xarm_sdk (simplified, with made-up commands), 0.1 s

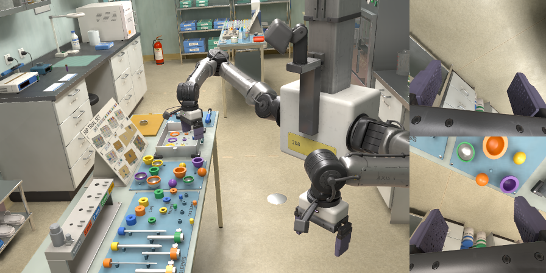R 300 -427 215, 1 2 -100, -16 -99 -2, 94. L 525 358 264, 0 0 -100, 0 -100 0, 94. Base. Camera 1147 779 864, -55 -73 -42, -77 63 -8
right.set_servo_cartesian([299.7, -426.9, 214.6, -178.7, -0.5, -9.1])
right.set_gripper_position(850)
left.set_servo_cartesian([524.8, 358.3, 263.8, 179.9, 0.0, 0.0])
left.set_gripper_position(850)
base.move(0.0, 0.0, 0.0)

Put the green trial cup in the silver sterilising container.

right.set_servo_cartesian([301.5, -435.4, 196.7, -177.1, -0.1, -17.7])
left.set_servo_cartesian([524.9, 358.3, 263.8, 180.0, 0.0, 0.0])
